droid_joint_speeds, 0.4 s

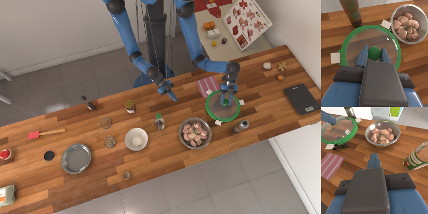R joints -36 23 103 16 -68 -17, 567 204 162, 53 69 -50, 81 -59 4, 0. L joints 43 28 107 26 -101 -29, 560 525 159, 64 1 -76, 1 -100 0, 37. Torso joints 672. Base. Camera 1059 177 1214, -38 -5 -92, -10 99 -2

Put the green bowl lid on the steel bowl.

[0.00, 0.01, -0.01, 0.00, 0.01, 0.00, 1.00, 0.00, 0.01, -0.02, 0.00, 0.01, 0.00, 0.71, 0.000, -0.007, -0.007, -0.184]
